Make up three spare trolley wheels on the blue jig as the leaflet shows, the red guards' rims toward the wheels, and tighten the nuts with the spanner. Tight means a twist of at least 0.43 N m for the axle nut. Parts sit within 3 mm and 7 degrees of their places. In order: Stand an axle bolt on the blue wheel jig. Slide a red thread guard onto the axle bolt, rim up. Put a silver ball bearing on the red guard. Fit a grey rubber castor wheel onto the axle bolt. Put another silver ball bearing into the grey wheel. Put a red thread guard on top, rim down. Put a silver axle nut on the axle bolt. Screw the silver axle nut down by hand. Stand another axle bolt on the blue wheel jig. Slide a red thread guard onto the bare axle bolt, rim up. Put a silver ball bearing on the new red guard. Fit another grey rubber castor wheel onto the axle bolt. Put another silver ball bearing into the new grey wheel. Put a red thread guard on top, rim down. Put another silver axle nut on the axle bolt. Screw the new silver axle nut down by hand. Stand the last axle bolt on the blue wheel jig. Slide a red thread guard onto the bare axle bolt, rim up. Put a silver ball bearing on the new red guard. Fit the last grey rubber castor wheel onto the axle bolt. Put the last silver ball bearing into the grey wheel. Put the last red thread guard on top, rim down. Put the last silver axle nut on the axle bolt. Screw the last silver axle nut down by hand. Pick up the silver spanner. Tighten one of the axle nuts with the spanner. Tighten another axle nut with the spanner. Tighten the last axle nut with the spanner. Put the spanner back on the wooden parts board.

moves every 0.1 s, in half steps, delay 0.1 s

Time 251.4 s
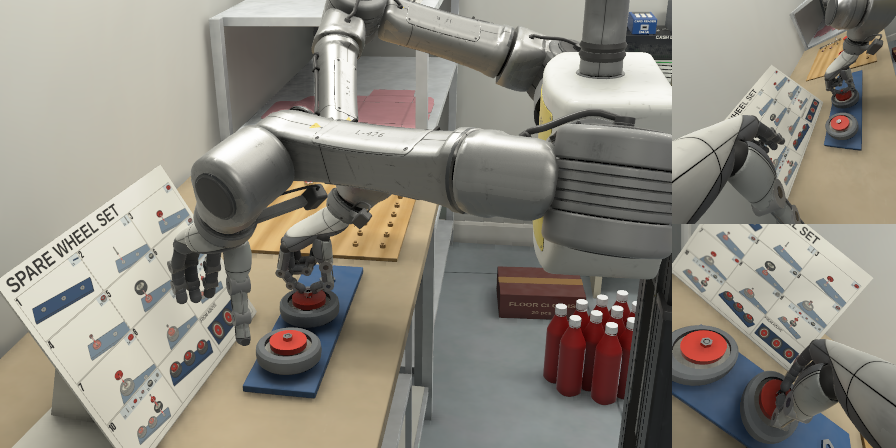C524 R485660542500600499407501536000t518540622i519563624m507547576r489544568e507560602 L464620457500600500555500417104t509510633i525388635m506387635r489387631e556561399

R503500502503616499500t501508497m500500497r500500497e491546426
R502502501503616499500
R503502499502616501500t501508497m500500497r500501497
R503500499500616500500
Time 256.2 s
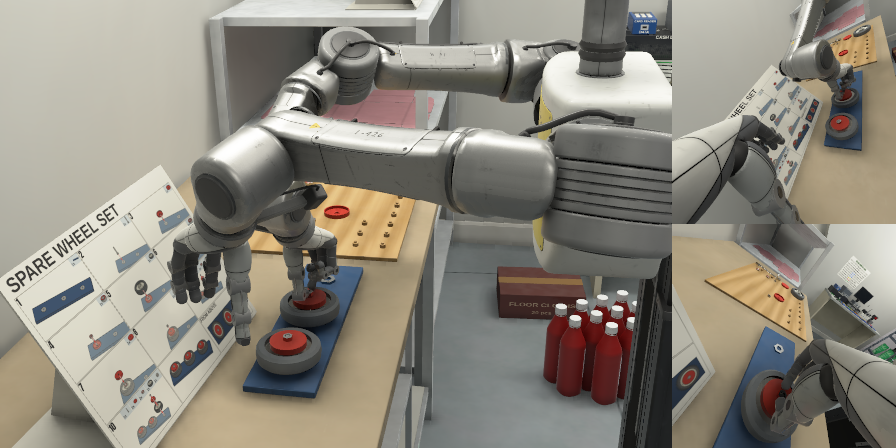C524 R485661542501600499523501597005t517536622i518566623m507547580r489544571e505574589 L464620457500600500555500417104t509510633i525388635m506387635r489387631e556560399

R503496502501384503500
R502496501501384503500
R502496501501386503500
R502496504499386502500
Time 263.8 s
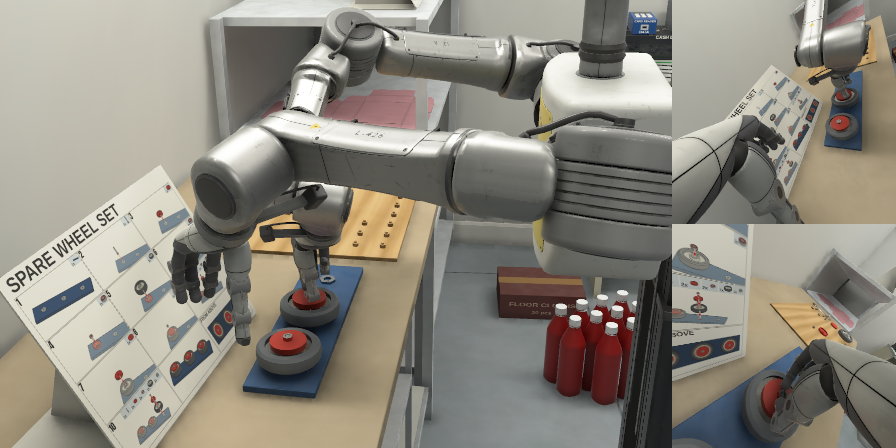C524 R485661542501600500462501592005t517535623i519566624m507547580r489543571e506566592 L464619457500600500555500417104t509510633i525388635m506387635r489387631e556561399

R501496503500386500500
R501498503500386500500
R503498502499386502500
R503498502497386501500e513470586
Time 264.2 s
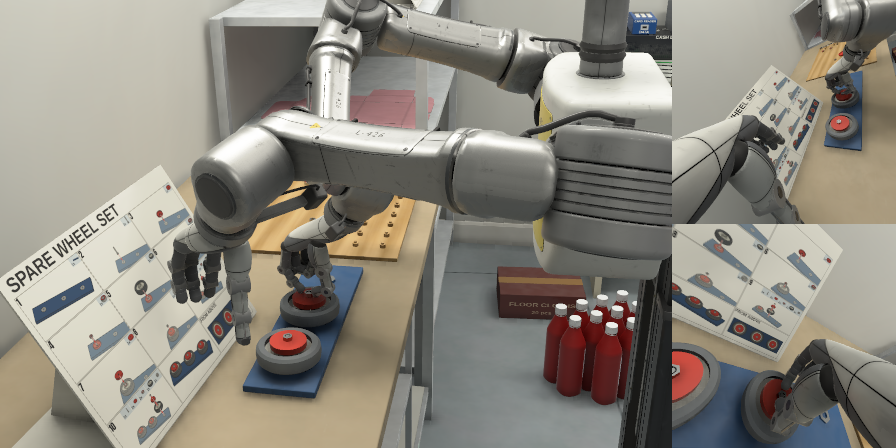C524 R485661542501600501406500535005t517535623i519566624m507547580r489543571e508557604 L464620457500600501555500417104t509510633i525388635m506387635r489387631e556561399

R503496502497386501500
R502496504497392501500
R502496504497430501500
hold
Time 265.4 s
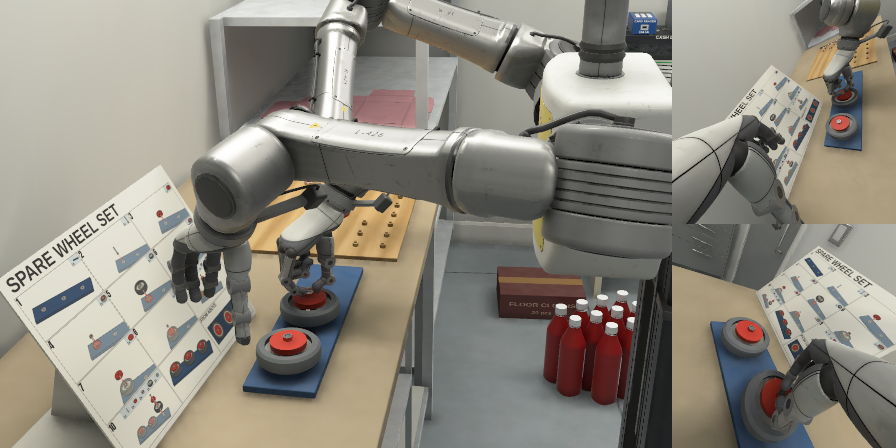C524 R485661542500600500410500457000t518539623i519563624m507547580r489543571e511554620 L464620458500600500555500417104t509510633i525388635m506387635r489387631e556561399

R502500501500548500500t500503499i500497499
R502500501500588500500t500505498i501494497m500500498r500500498e483518433
R503502499500612500500t500504498m500500497r500500497
R504502498500616500500t500505498m500500496r500500497
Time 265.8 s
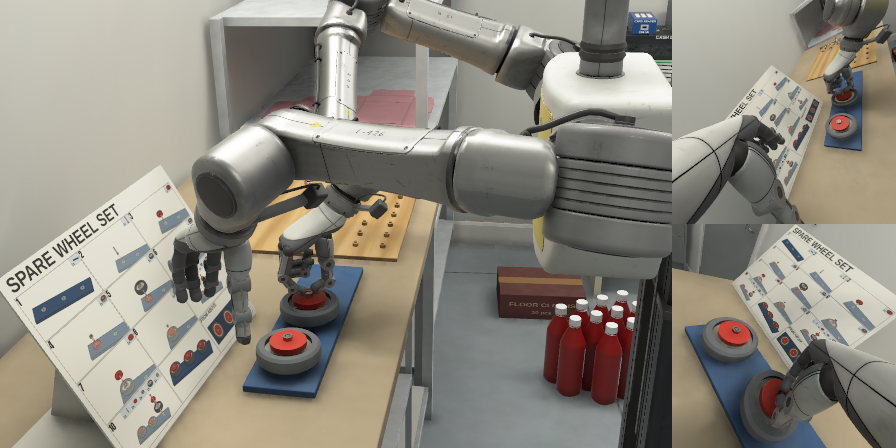C524 R484661543500600499400500497000t518540623i519562624m507547579r489543570e509556610 L465619458500600500555500417104t509510633i525388635m506387635r489387631e556561399

R504502500503616499500m500500497r500500497e487534410
R503502502503616499500t500507497i501494497m500500497r500500497
R502500501503616499500t500508497i501493497m500500497r500500497
R503500499503616499500
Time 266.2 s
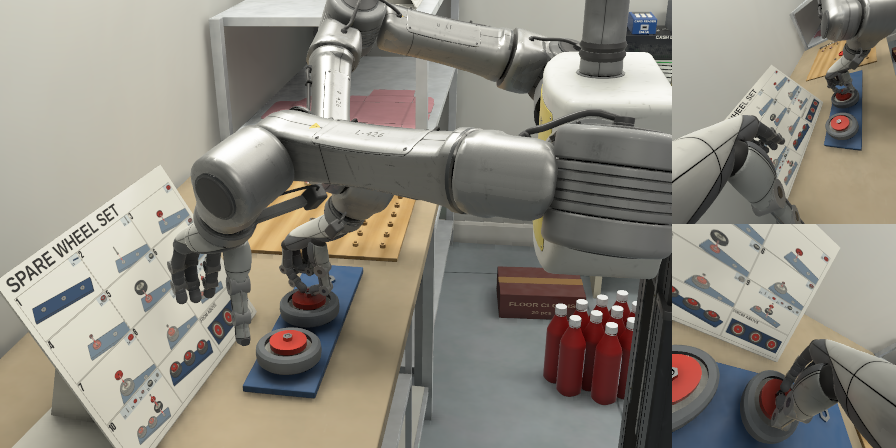C524 R485661542500600499429501571000t518539622i519562624m507547574r489544566e506564595 L464620457500600500555500417104t509510633i525388635m506387635r489387631e556561399

R503502499501616498500t501508497m500500497r500501497
R503502499500616500500
R502502501500618500500t501508497m500500497r500501497
R502502501501616498500
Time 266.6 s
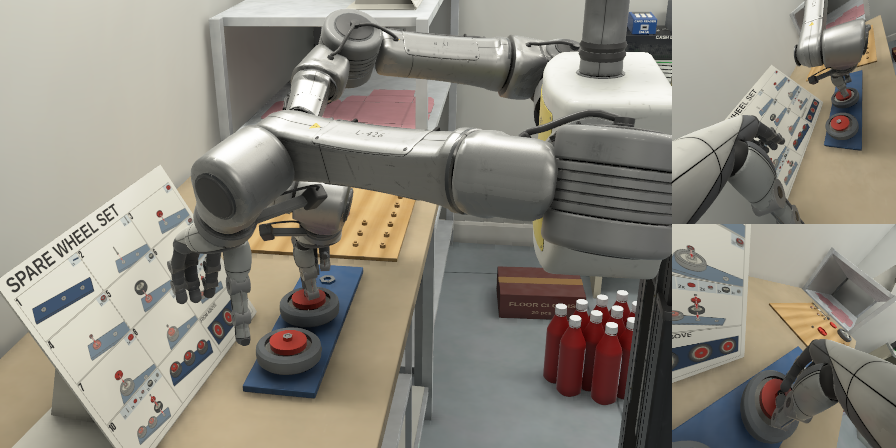C524 R485661542500600499503501600000t518540622i519562624m507547571r489545563e504575589 L464620457500600500555500417104t509510633i525388635m506387635r489387631e556561399

R500502500501616498500t501508497m500501498r500501498
R500502500500616500500
R501502503500616500500
R501502503498616499500
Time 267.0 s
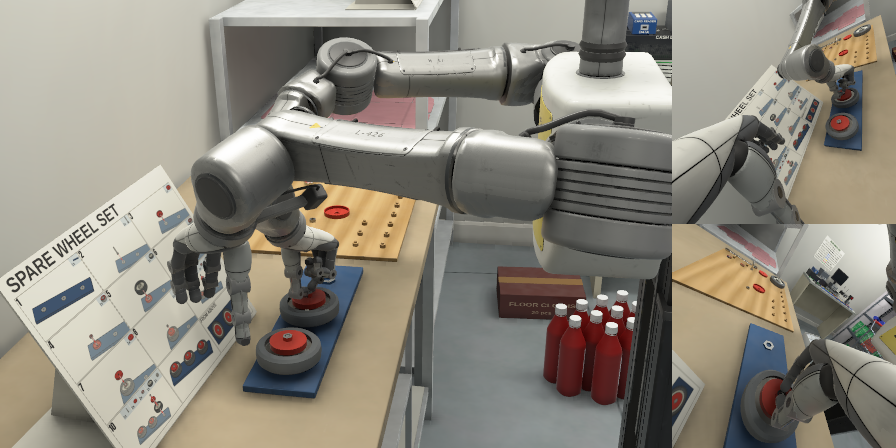C524 R485661542500600500575500566000t518540622i519562624m507548569r489546560e503586594 L464620457500600500555500417104t509510633i525388635m506387635r489387631e556561399

R500502504497618501500e496534575 Le497504498
R500502504497618501500
R501502506498616499500
R501502506498616499500
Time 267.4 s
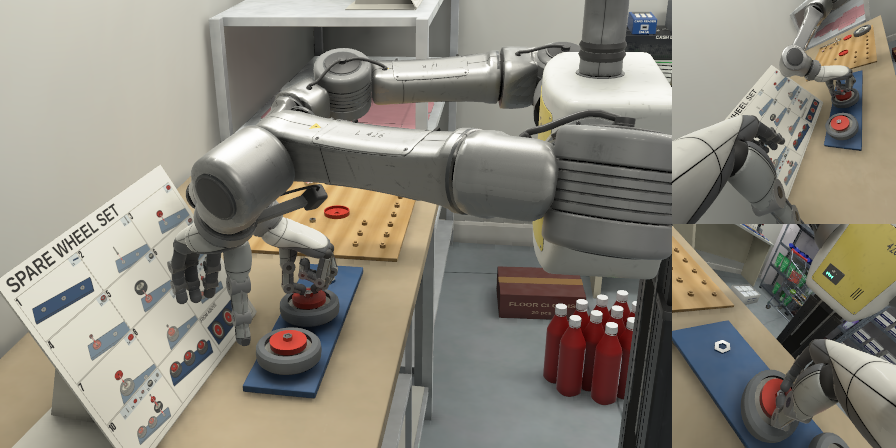C524 R484661542500600500600500491000t518539622i519562624m507548568r489546560e503591611 L464619457500600500555500417104t509510633i525388635m506387635r489387631e556561399

R502502504498618499500
R502502504497618501500
R502502504497616501500
R502500504497616501500
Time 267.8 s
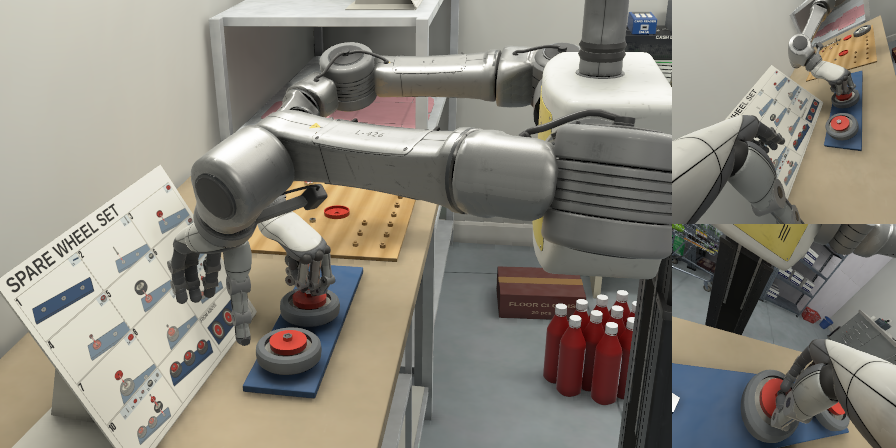C524 R484661542500600501561501421000t518539622i519562624m507548568r489546560e508590633 L464620458500600501555500417104t509510633i525388635m506387635r489387631e556561399

R502500504496616500500
R502500504496610500500
R504500505496572500500
hold
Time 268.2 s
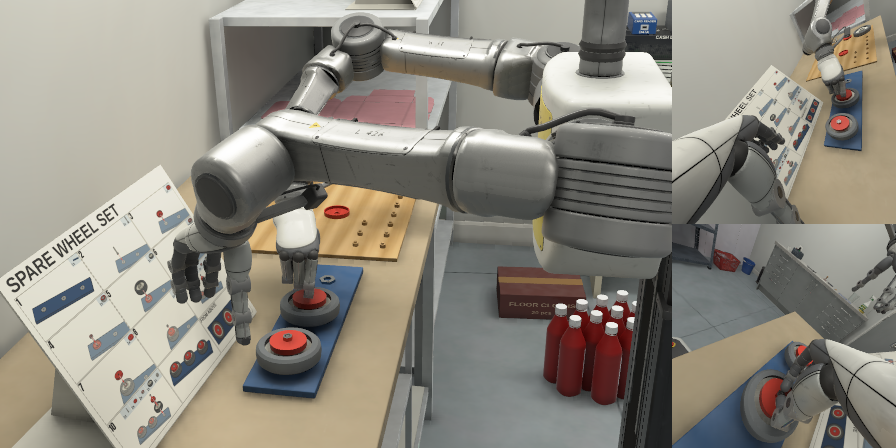C524 R484661542501600501488501401000t518539623i519562624m507548568r489546560e512573640 L465619458500600500555500417104t509510633i525388635m506387635r489387631e556561399

hold
hold
R503498502
hold
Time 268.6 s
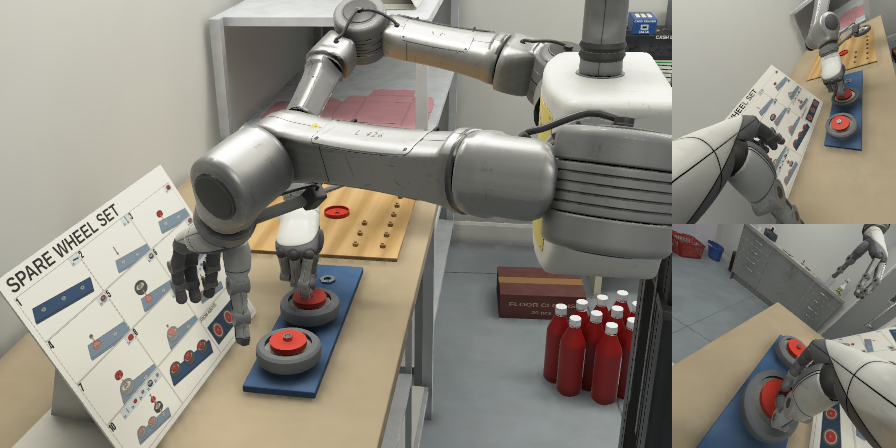C524 R484661542501600499483500401000t518539623i519562624m507548568r489546560e512573640 L464620458500600500555500417104t509510633i525388635m506387635r489387631e556561399

hold
hold
R502500501500502500500t500508497i501494497m500501499r500501500
Rt500503499i500497499
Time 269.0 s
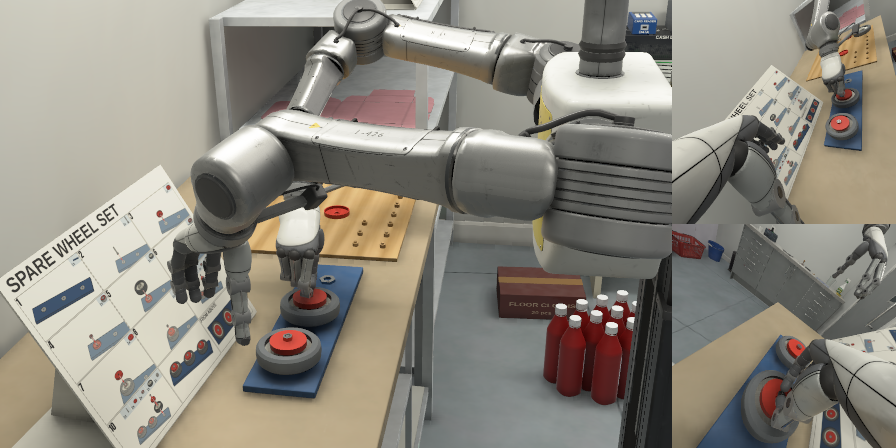C524 R485661542501600499483500401000t518539623i519562624m507548568r489546560e512573640 L464620458500600500555500417104t509510633i525388635m506387635r489387631e556561399

R502500501501502503500t500499500i500501500m500499500r500499500
Rm500499501r500499500
R502498501t500499500
R502494501500494500500t500498500i500502500
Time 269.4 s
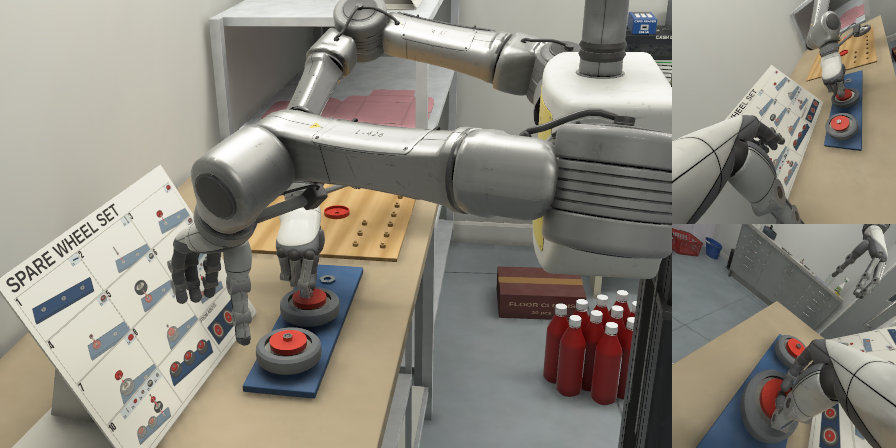C524 R484661542500600500482500402001t518538623i519563624m507548568r489545560e512571640 L464620457500600500555500417104t509510633i525388635m506387635r489387631e556561399

R503482502500466500500t500497500i500503500
R502468508500434500500t499494500i499506500m500499504r500499504
R502456532498416499500t499492499i499508500m500500506r500499506
R502450558498412499500t499493499i499507500m500499507r500498507
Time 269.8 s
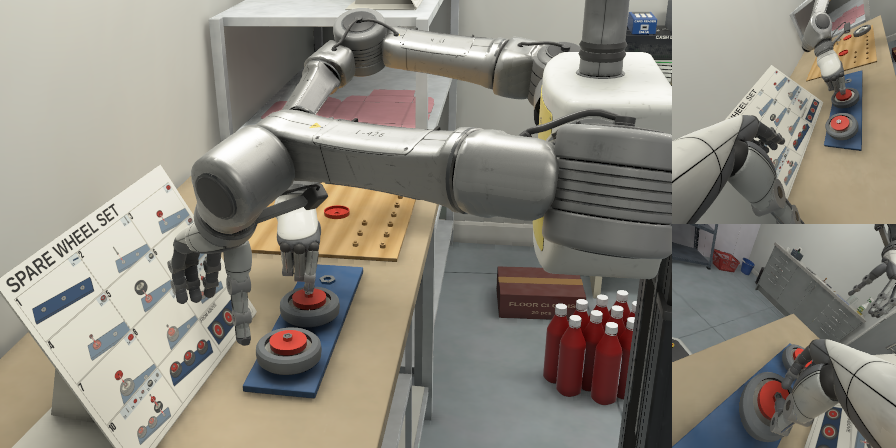C524 R484655545500600500520500402010t517532623i518570624m507547572r489544564e512582643 L464620458500600500555500417104t509510633i525388635m506387635r489387631e556561399

R505462588501414498500m500500507r500499506
R508478609501414498500r500500505
R508490620501414498500
R507496622503412499500m499500501
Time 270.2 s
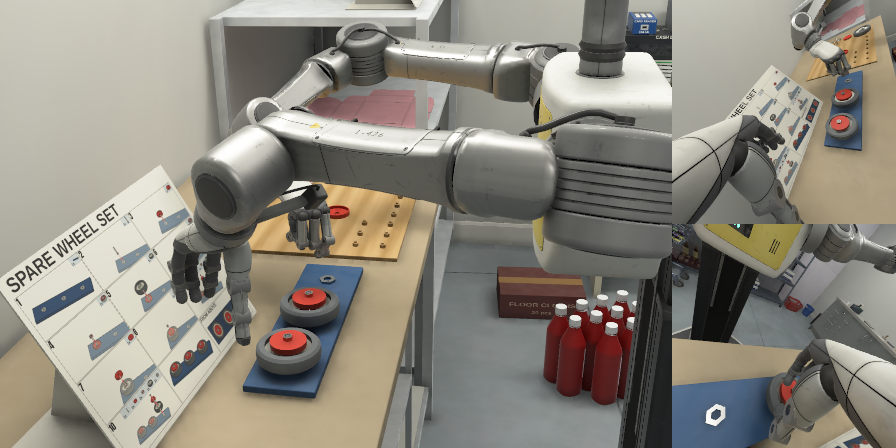C524 R486650565499600498572499431016t516528622i518573624m507547579r489544571e514586647 L464619458500600500555500417104t509510633i525388635m506387635r489387631e556561399

R504500623503414499500
R505498621503414499500m500500501
R507498622503414499500
R507498622504412500500
